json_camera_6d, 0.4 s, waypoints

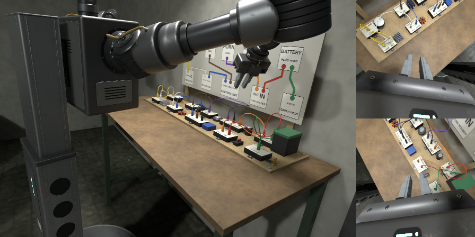R 233 -127 841, -18 62 76, 97 -1 24, 21. L -234 -321 1309, 45 88 14, -30 30 -91, 20. Base. Camera 415, 6 -94 -33
{"right": {"position": [0.233, -0.127, 0.841], "rotation": [-0.156, -0.783, 0.602, 0.972, -0.013, 0.235], "gripper": 0.021}, "left": {"position": [-0.234, -0.321, 1.309], "rotation": [0.840, -0.369, -0.397, -0.299, 0.296, -0.907], "gripper": 0.020}, "base": [0.000, 0.000, 0.000]}

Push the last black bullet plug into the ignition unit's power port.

{"right": {"position": [0.233, -0.127, 0.840], "rotation": [-0.158, -0.783, 0.602, 0.972, -0.015, 0.235], "gripper": 0.021}, "left": {"position": [-0.234, -0.322, 1.308], "rotation": [0.840, -0.369, -0.398, -0.299, 0.296, -0.907], "gripper": 0.020}, "base": [0.000, 0.000, 0.000]}
